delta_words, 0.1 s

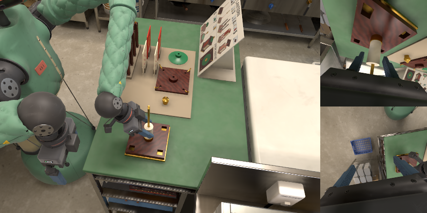R -217 622 289, 0 100 0, 7 0 100, 110. L -7 796 501, 62 78 8, -13 0 99, 54. Base. Camera 896, 3 80 61, 100 -4 0

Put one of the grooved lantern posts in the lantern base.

R right 0 L left 12 up 25 near 1 B500500500
